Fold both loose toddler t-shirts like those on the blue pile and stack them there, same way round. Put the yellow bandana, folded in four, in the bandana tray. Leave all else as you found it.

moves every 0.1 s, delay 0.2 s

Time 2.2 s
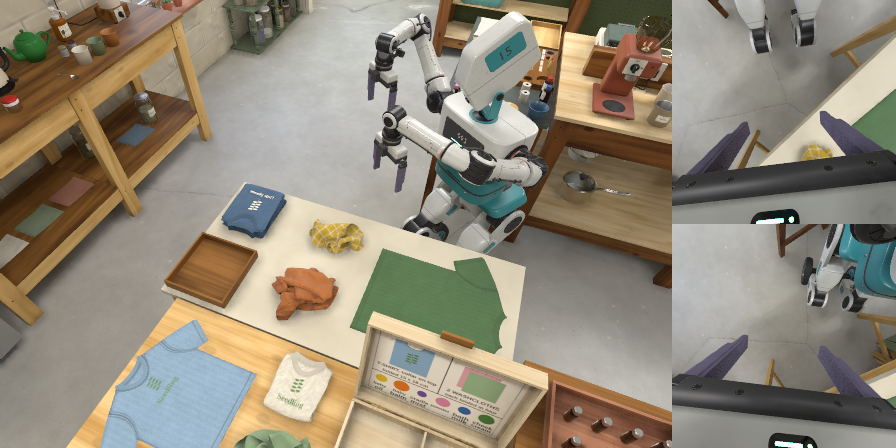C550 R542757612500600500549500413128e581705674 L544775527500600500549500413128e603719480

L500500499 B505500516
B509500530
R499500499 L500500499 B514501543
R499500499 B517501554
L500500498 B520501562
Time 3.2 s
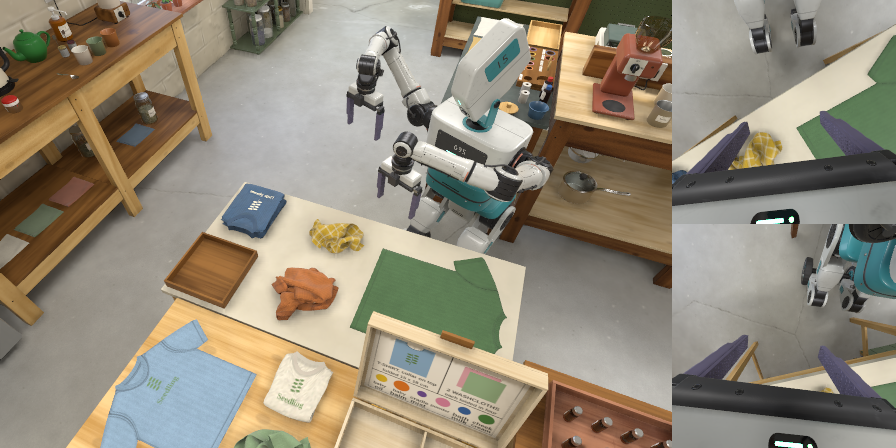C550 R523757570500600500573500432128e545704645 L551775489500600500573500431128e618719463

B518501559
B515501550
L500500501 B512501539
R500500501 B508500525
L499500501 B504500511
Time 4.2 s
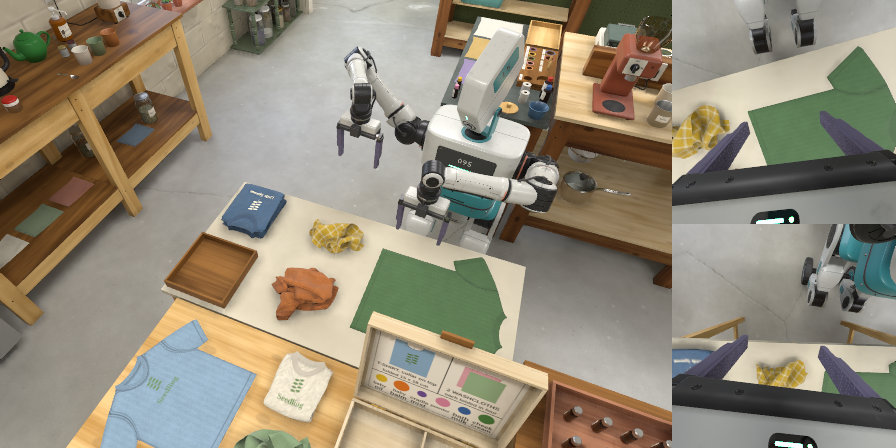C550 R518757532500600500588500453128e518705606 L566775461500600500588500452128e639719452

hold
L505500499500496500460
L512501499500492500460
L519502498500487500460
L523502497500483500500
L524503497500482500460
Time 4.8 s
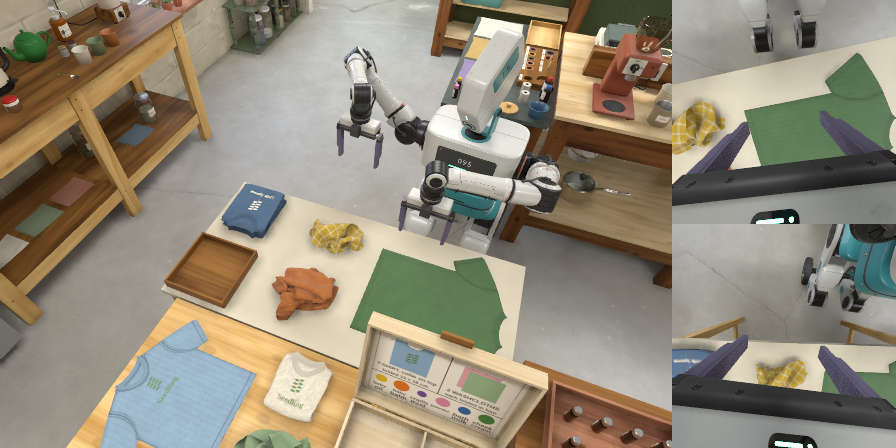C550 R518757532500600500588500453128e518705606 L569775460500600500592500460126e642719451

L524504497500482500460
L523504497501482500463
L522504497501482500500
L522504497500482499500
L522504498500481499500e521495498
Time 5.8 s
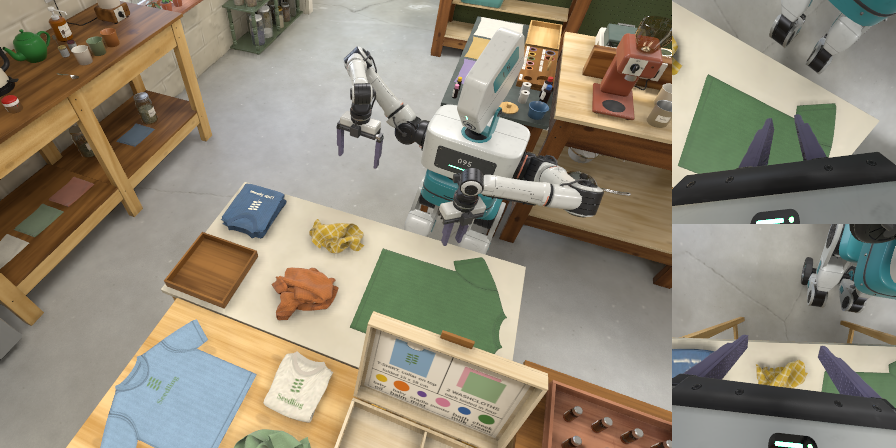C550 R518757532500600500588500453128e518705606 L594780458500600500596500529038e667716446

L521507498500482500500
L521509499500482500500
L521510499500482499500e520499502
L521511498500482499500
L520512498500482500500
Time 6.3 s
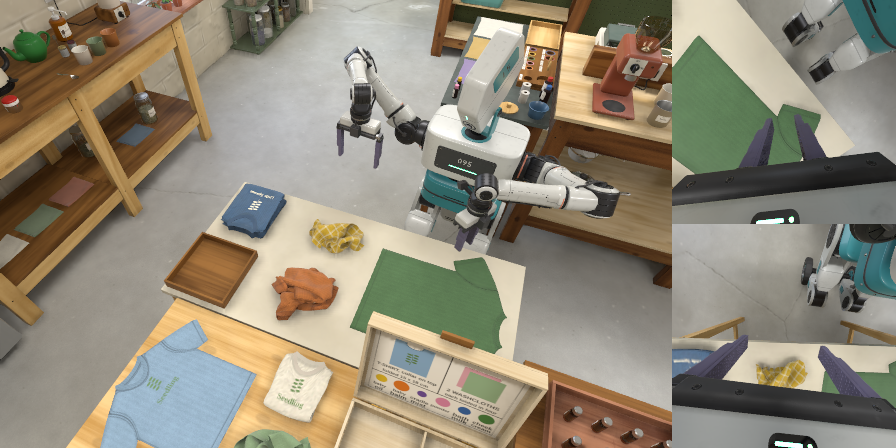C550 R518757532500600500588500453128e518705606 L605784457499600500580501560038e678716445

L519514499500482500500
L518514499500482500500
L517515499500481500500
L516515499501482500500
L512513500501486500500
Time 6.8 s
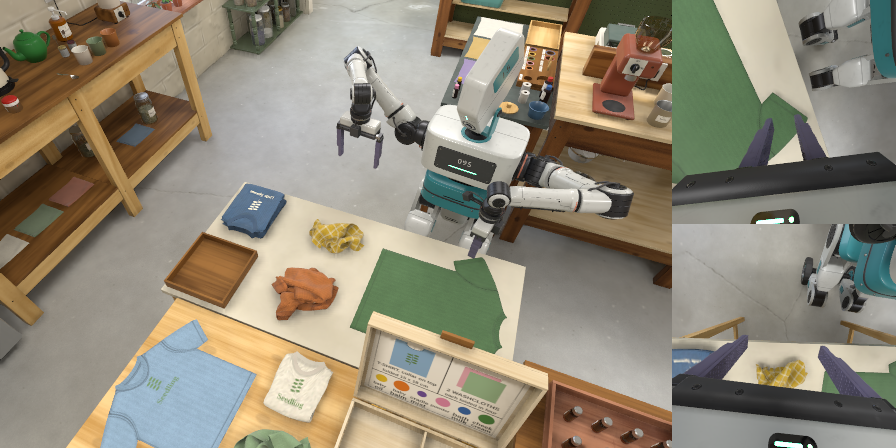C550 R518757532500600500588500453128e518705606 L615791456500600500555501584038e689718446

L508509500500490499500e506499502
L504505500500495499500
hold
L500500500500500500500
hold
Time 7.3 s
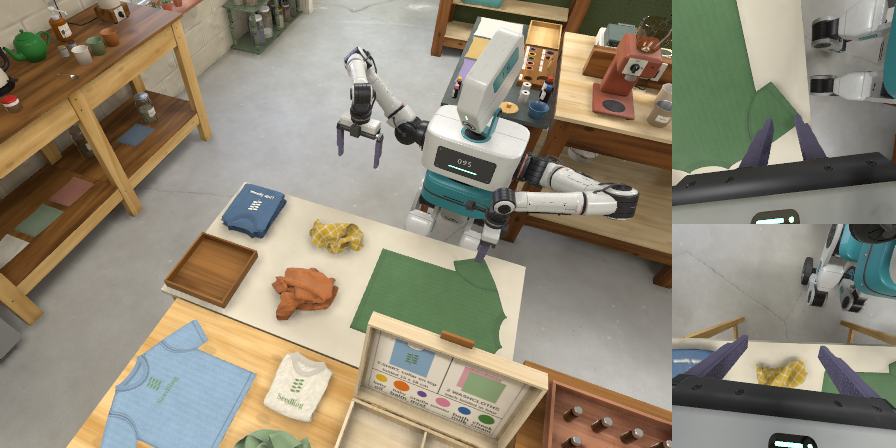C550 R518757532500600500588500453128e518705606 L620797456500600500537500593038e694720447

hold
R499500500500501500500
R498500501499502499500
R497501501497504498500
R495502502496507497500
R493502502496510496500
R492503502495512495500
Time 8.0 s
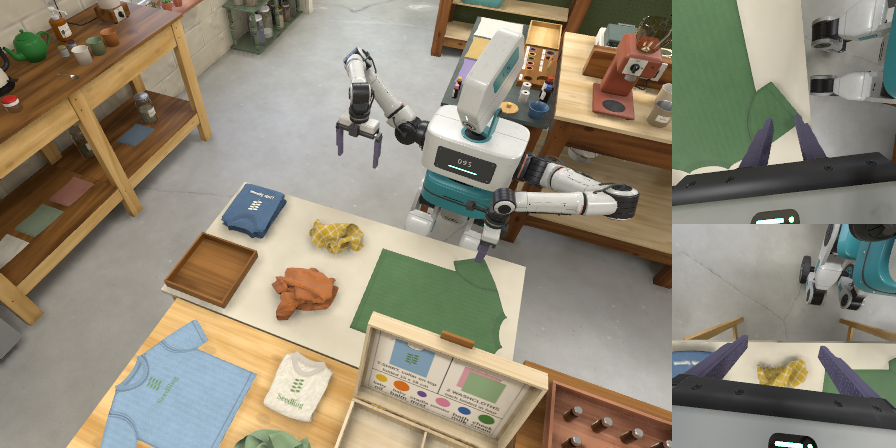C550 R517758532502600498586498450128e517707607 L620796456500600500537500593038e694720447

R491505502494513494500
R491507501493513492500
R492508498493514491500e488530510
R493509495494515490500e486533507
R495511493495515489500e485535503
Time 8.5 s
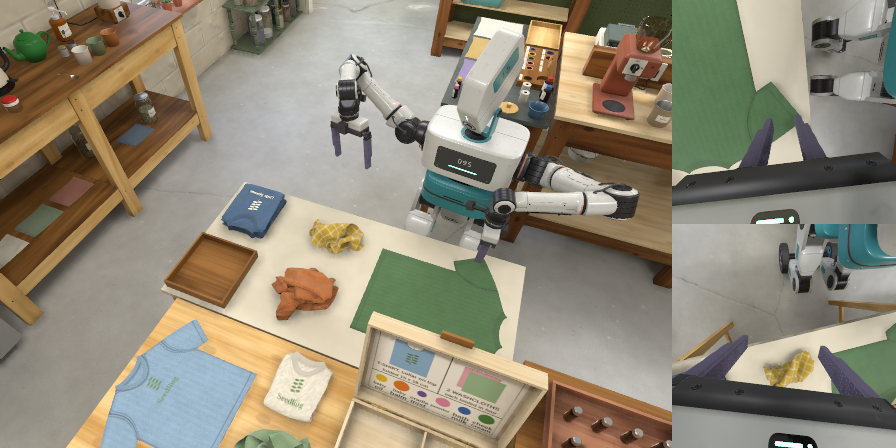C550 R513760533511598486572482433128e513717613 L620796456500600500537500593038e694720447

R497513489495514487500e484536498
R499513485496513487500e483537494
R503513481497512487500e483536489
R507512476499510487500e481534481
R510511472501508487500e479531475
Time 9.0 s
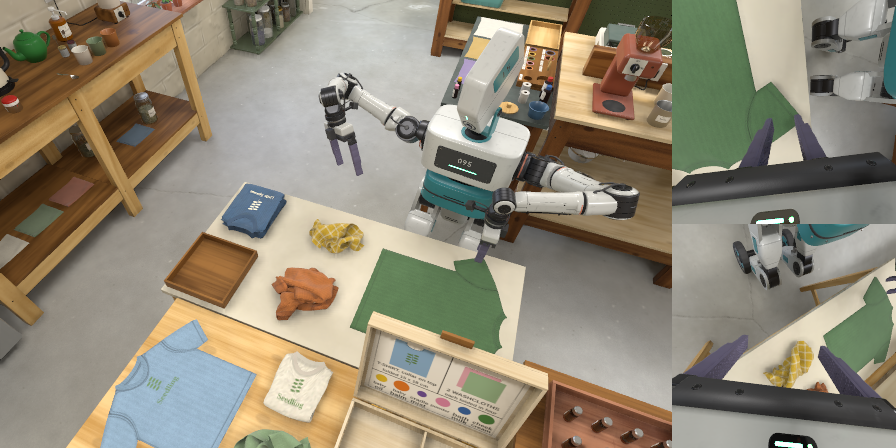C550 R511766528527592471545461420128e505737614 L620796456500600500537500593038e694719446

R513510470502507488500e481526468
R516509468504506490500e482521464 Le499500500
R518508466506504492500e483514458
R519506465508502495500e485506454 Le500497500
R520507467510502498500e489499453 Le500499501
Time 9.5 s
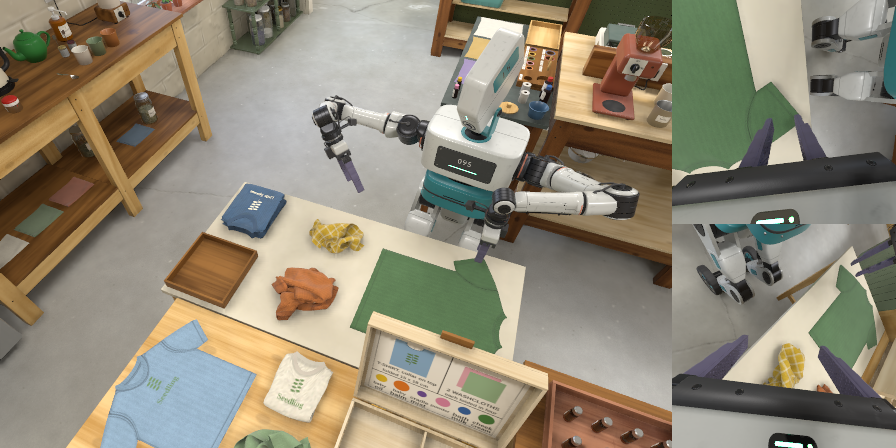C550 R517772513543584468522456413128e495753599 L620796456500600500537500593038e694719446

R520506469510502502500e492493453 Le500502501
R519505472510502504500e496486455 Le501502500
R518503475510502507500e499482458
R515502477509503509500e502478461
R512502480509504511500e505475465
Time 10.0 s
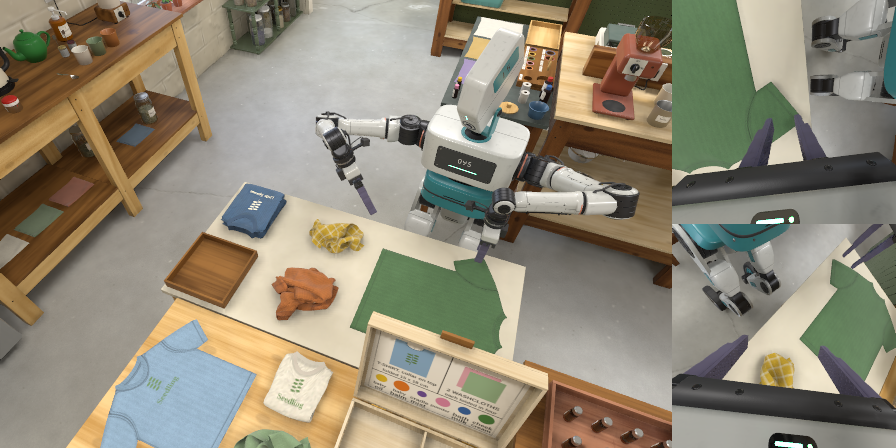C550 R527775497544588481518470406128e489751573 L620796456500600500537500593038e694719447

R508500483508505512500e508472469
R505499485506505513500e510472474
R502498488505506513500e511474477
R500497490504506512500e511476482
R498497492503505511500e510479486
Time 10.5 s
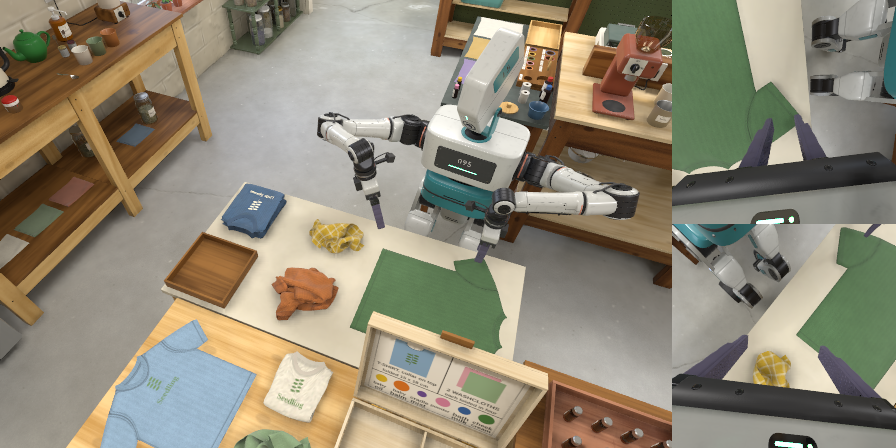C550 R534776485522597495514492401128e493737553 L620797456500600500537500593038e694719447

R498497494502504509500e509482490
R498497495501504507500e507487493
R498498496500503506500e506490495
R498499498
R499499500500500501500
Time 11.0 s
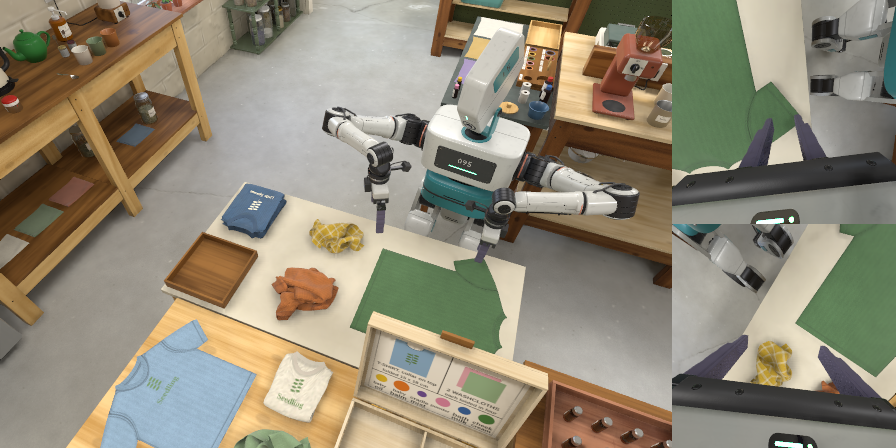C550 R533774480503600500505500400128e498726546 L620796456500600500537500593038e694719447

R500500500
hold
hold
R502507497500503500460
R504515493500507500460
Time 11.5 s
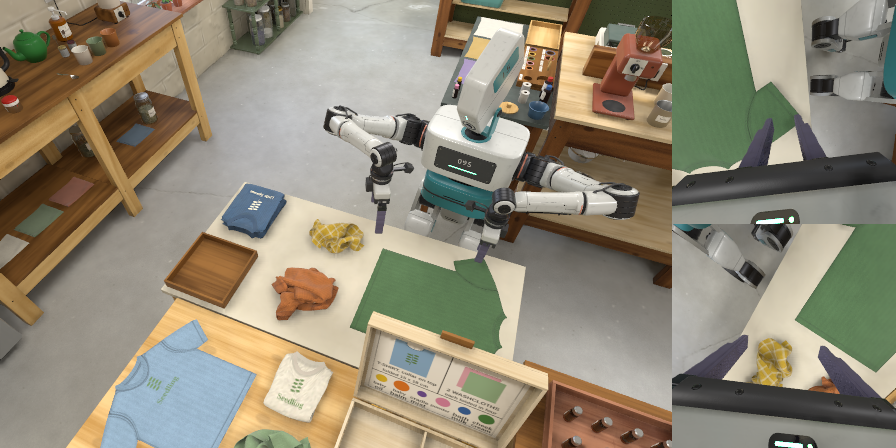C550 R533774480500600500504500400128e499725545 L620796456500600500537500593038e694719447

R506524489500510500460
R508530486500512500500
R509532485500513500460
R509532484500514500460
R508532484499514500465e504508486
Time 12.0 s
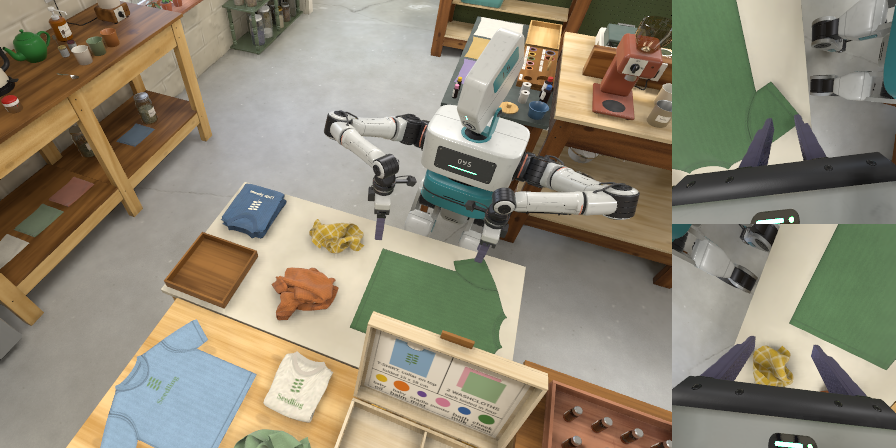C550 R535784476500600500490500401092e500728541 L620796456500600500537500593038e694719447

R508532485499513499500e504508487
R507525488499510499500
R505518492500507500500
R503509496500504500500
hold
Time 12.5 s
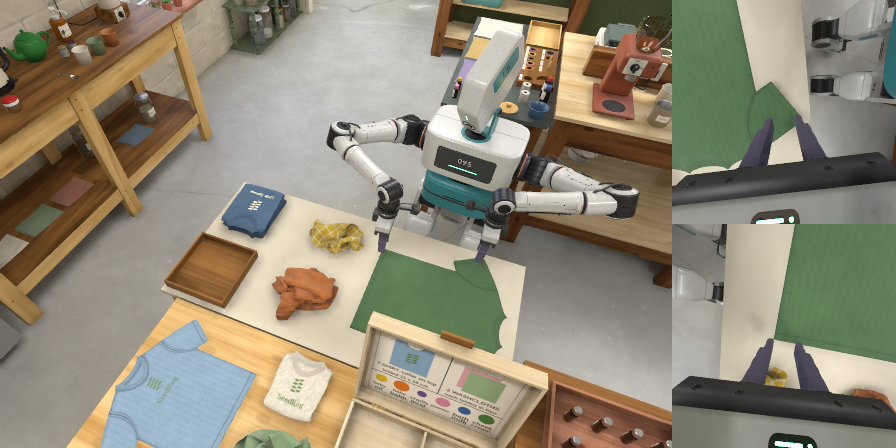C550 R540800468500600500466500406038e502733533 L620796456500600500537500593038e694719447

hold
hold
hold
hold
R500502499 L501504500
R501504499 L502509500
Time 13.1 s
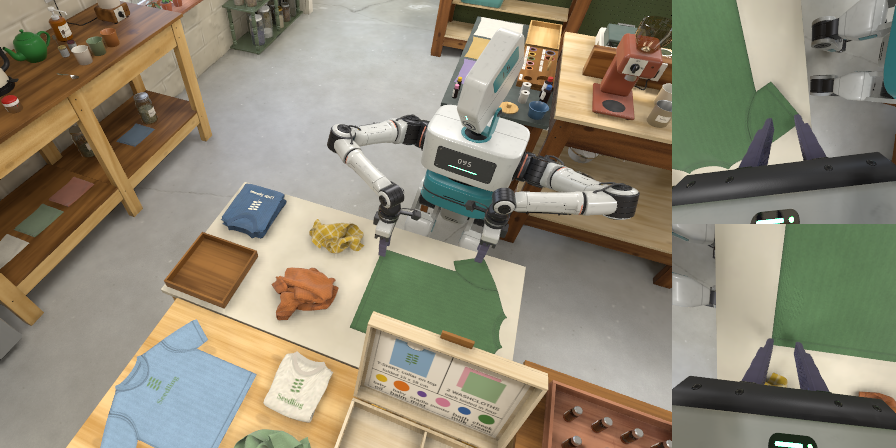C550 R541803467500600500463500407038e503734532 L620796456500600500537500593038e694719447

R503507500 L503514499
R503509500 L504516499
R503509499 L504518499
R503509499 L504518499
R503507499 L503515499
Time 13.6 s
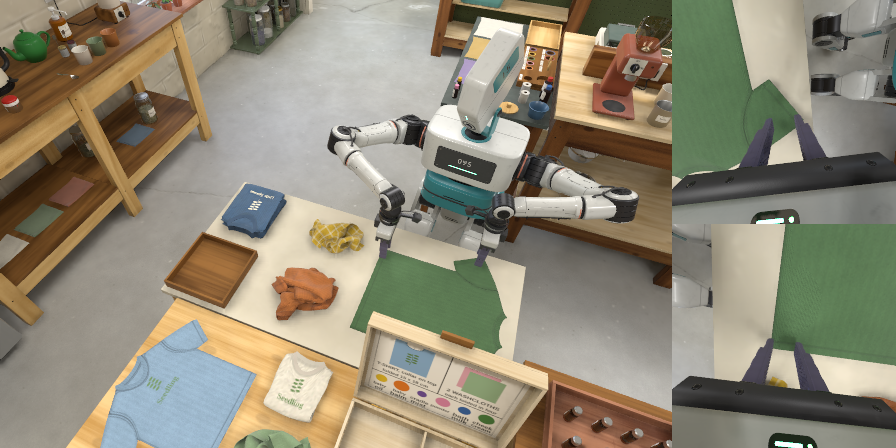C550 R541806466500600500463500407038e503735531 L621803456500600500537500593038e694722446

R502505500 L502510500
R501503500 L501505500
hold
hold
hold
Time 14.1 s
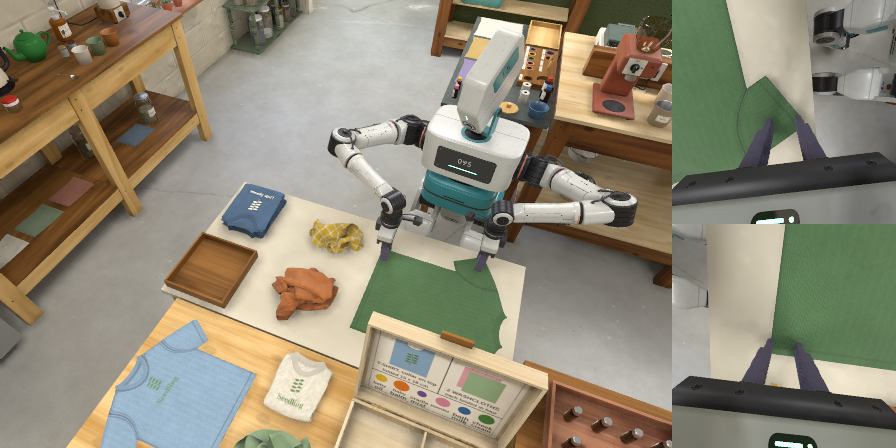C550 R543809466500600500463500407038e503736530 L623809456500600500537500593038e695725444

R500501500 L500501500
R500502500 L500502500
R500502500 L500502500
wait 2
R500501500 L500502500
R500502500
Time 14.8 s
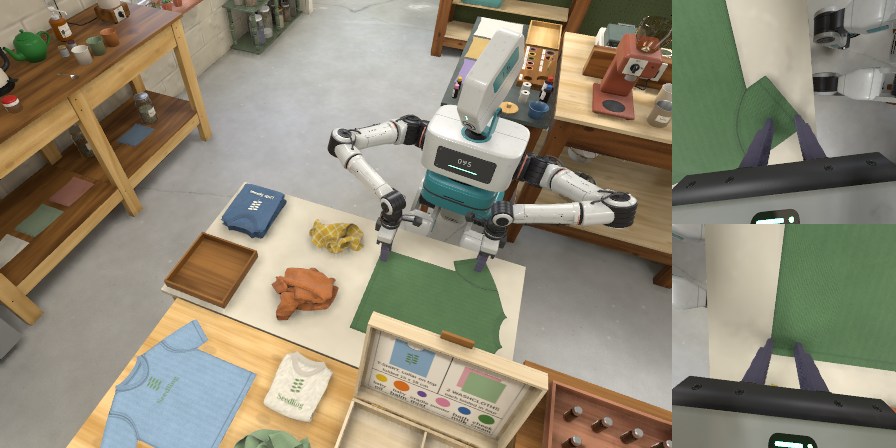C550 R543809466500600500463500407038e503737530 L623809456500600500537500593038e695725444

R500502500 L500502500
L500501500
hold
hold
R500502500
L500502500
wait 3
R500502500500500500497 L500502500500500500497
L500502500500500500508
hold
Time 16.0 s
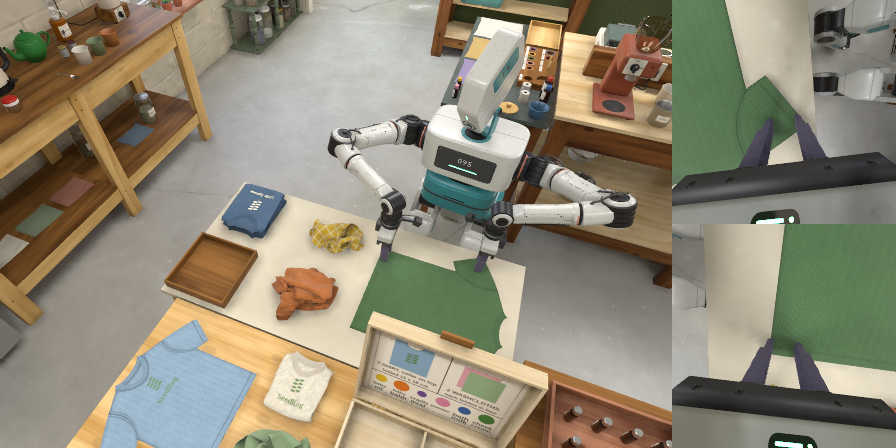C550 R543810466500600500463500407038e503737530 L623810456500600500537500593038e695726444

R500502500501500500497
L500502500500500500497
R500502501500500500497
hold
R500502500501500500497 L500502500500500500508
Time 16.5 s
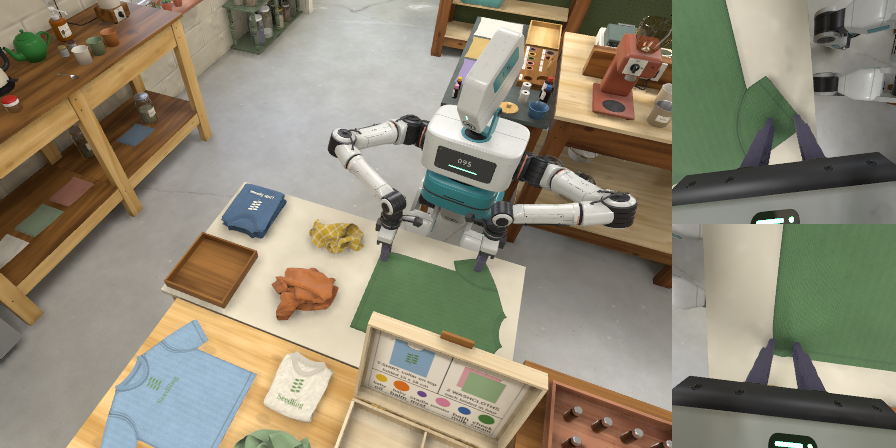C550 R543810466500600500463500407032e503737529 L623810456500600500537500593036e695726444

hold
R500502500501500500497 L501502500500500500497
hold
R500502501500500499497
L500502500500500500508
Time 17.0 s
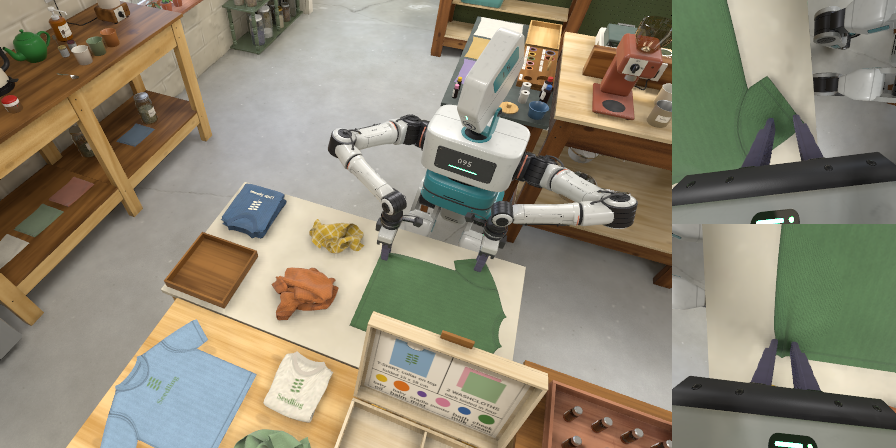C550 R543810466500600500462500407024e503737529 L623810456500600500537500593034e695726444

R500502501500500500497 L500502500500500499508
L500502500500500499497
R499502500501499500497 L500502500500500500500
hold
R500502500501500500497 L501502500500500500497
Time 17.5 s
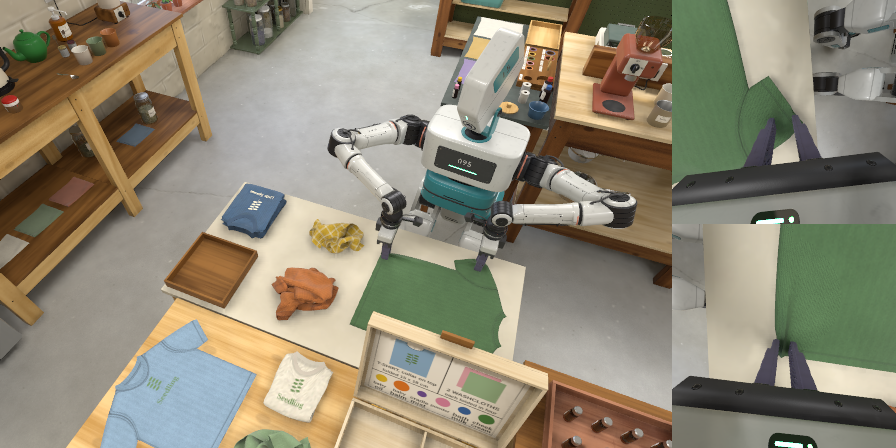C550 R543810466500600499462499407018e503737530 L623810456500600500537500593030e695725444

hold
R500502501500500500497 L500502500500500500497
hold
R500502500500500500497 L500502499500500500497
hold
